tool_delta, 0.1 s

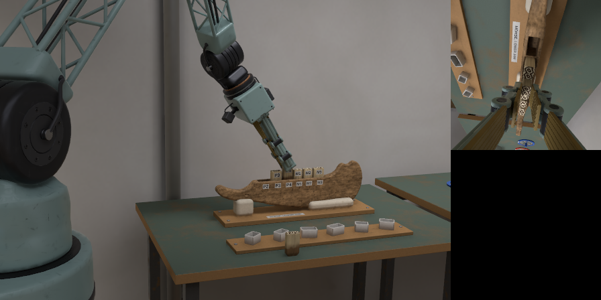R 169 357 1576, 52 84 16, -30 0 95, 17. Base. Camera 516, 0 20 98, 100 -1 0

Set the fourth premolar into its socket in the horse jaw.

R507500510500500500523 B500500500
